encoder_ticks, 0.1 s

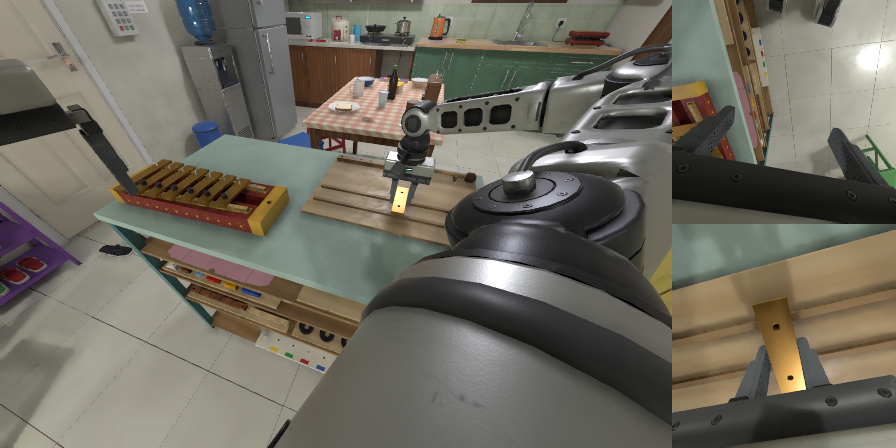R joints 57 108 -76 104 95 -71 67, 263 -548 48, 0 0 -100, 94 34 0, 32. L joints 117 8 -93 77 -64 97 -109, 428 -21 275, 0 0 -100, 0 100 0, 110. Torso joints 383. Base. Head -51 44. Camera 91 -63 429, 45 -55 -70, -77 -63 0
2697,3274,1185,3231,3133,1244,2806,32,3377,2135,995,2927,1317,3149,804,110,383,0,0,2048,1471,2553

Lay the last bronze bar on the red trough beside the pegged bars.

2704,3222,1250,3243,3115,1174,2875,16,3377,2135,995,2927,1317,3149,803,110,383,0,0,2048,1471,2553
